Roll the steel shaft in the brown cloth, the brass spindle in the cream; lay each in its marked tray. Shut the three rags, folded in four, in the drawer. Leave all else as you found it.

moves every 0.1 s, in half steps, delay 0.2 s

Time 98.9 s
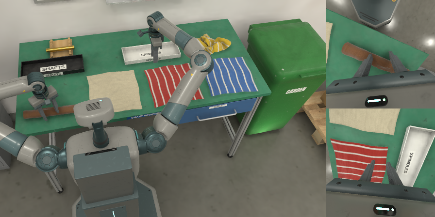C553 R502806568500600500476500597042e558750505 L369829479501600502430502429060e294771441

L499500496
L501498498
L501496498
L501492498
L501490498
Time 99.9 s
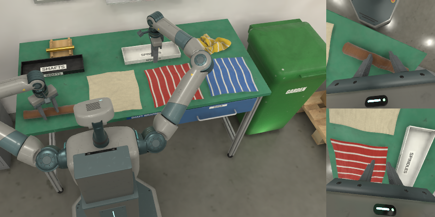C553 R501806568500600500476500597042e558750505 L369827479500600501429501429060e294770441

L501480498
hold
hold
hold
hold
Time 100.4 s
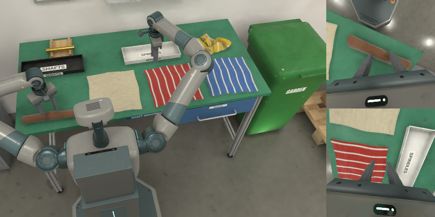C553 R501806568500600500476500597042e558750505 L369822479500600501429501429060e295768440

hold
hold
hold
L501498498500496500500
L501498498500490500503
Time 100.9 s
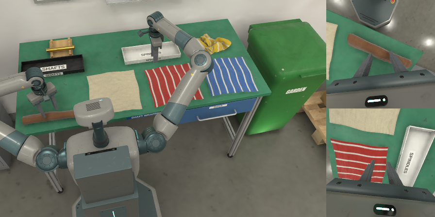C553 R501806568500600500476500597042e558750505 L369822479500600501429500429060e295768440

L499498498500480500500
L499500498500470500504e504492495
L499500498500462500500
L498498499500456500503
L500498500500454500500
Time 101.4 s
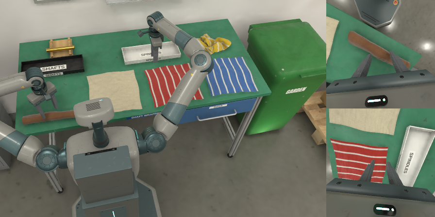C553 R501806568500600500476500597042e558750505 L369822479500600500438500422066e295767440

L500498500500454500503
L501498498500454500500e504486493
L499498498500454500500
L499498498500454500500
L499500498500452500503
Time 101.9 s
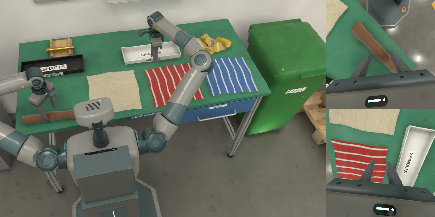C553 R501806568500600500476500597042e558750505 L369822479500600500464500407072e295766439

L498502499500452500500
L500504500500452500500
L501506498500454500500e502490492
L501508498502456501500
L501512498502460501500
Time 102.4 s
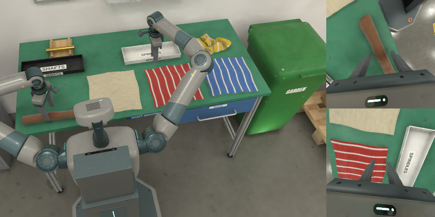C553 R501806568500600500476500597042e558750505 L369823479500600500496500400075e296764437

L501516498502466501500
L501522498500476500500
L501528498500486500500
L501532498
L501536498
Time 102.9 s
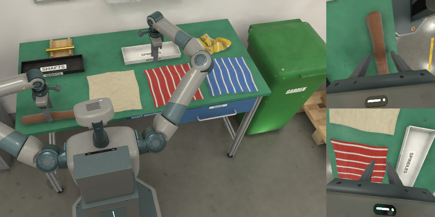C553 R501806568500600500476500597042e558750505 L369826479500600500520500402075e296763436

L501536498
L501534498
L499526498
L499518498
L501510498
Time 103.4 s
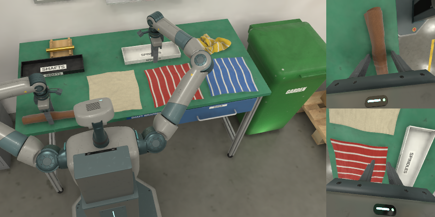C553 R501806568500600500476500597042e558750505 L369833479499600500521500402075e295765438

hold
hold
hold
hold
L501498498500498500490
Le501496498
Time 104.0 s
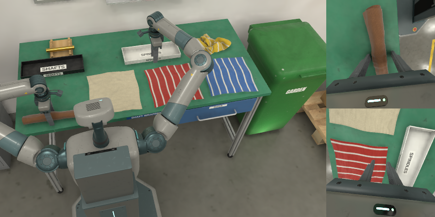C553 R501806568500600500476500597042e558750505 L369835479499600500521500402075e295767438

hold
hold
hold
hold
L500500500500500500490
hold
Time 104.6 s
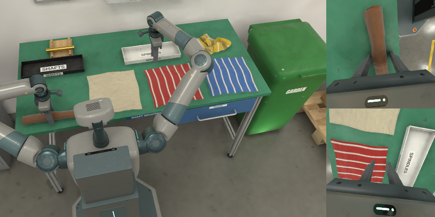C553 R502806568500600500476500597042e558750505 L369835479500600500522500402065e295766438

hold
L501498498
L499498498500500500490
hold
L501498498500500500492
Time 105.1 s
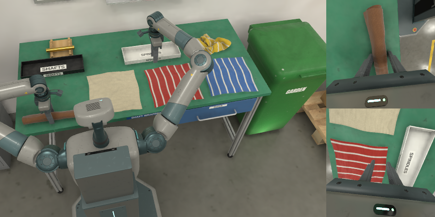C553 R501806568500600500476500597042e558750505 L369835479500600500522500402055e295766438

L501498498
hold
hold
L501498498500500500491
hold
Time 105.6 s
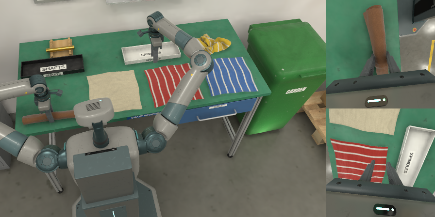C553 R501806568500600500476500597042e558750505 L369835479500600500522500402037e295766438

hold
L501500498500500500490
hold
hold
hold
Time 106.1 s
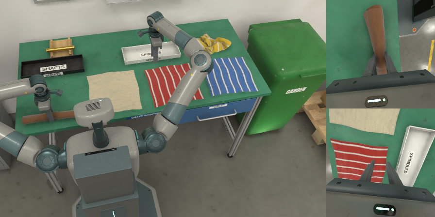C553 R501806568500600500476500597042e558750505 L369835479500600500522500402027e295766438

L501498498502500501490
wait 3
L501496498
L500492500
L499482502
L499472504
L498462506
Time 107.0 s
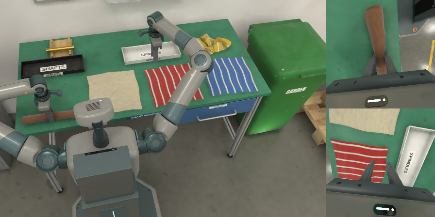C553 R501806568500600500476500597042e558750505 L369835479499600500522500402027e295766438

L499456510
L496448520500498500500
L494448534e512480508
L491450552e515482519
L489456568500498500500e519482528
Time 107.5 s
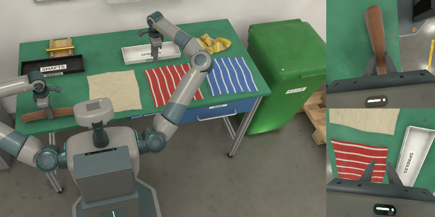C553 R501806568500600500476500597042e558750505 L368828482500600500522500403027e296764438

L487460582e522486538
L484462591e524488545
L482468597e525492549
L481472599502498501500e528492552
L481478601e528496554
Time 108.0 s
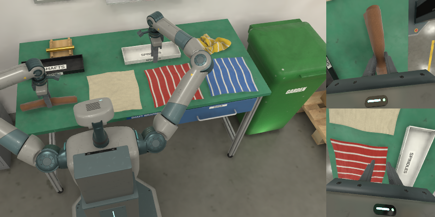C553 R501806568500600500476500597042e558750505 L366821494500600500523500403027e299761442

L483484601e529498557
L480488603e531502559
L480492603e534502562
L480494603e536504563
L480494603e538506563
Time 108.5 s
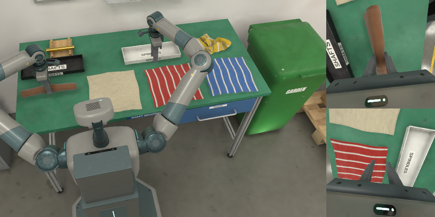C553 R501806568500600500476500597042e558750505 L362818514500600500524500403027e304761453

L481494601e542506564
L481494601e544508565
L480494603e547508568
L480492603e551510569
L481494601e556510571
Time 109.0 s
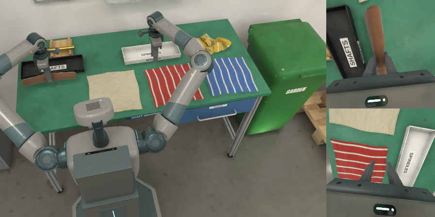C553 R501806568500600500476500597042e558750505 L358818534500600500524500403027e311762464

L481494601e559512569
L483498595e559516567
L483502587e558518565
L484512575e552522559
L486518563e546524551
